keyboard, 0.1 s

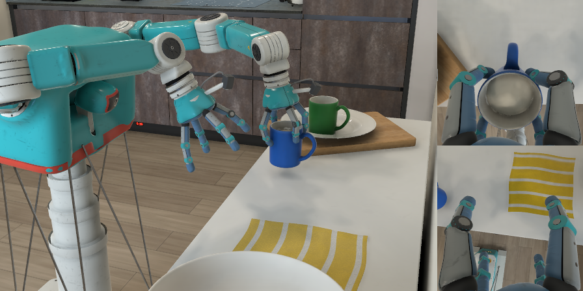R -10 409 1010, 48 87 -12, -76 35 -54, 126, tips 0 -72 123, 73 0 123, 0 72 124, -68 0 126. L 155 470 1222, 20 98 -9, 36 -15 -92, 72, tips 0 39 122, 39 0 123, 0 -46 123, -46 0 123. Camera 572, -1 37 93, 100 2 0

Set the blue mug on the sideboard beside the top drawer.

L> a2 f8 s2 x15
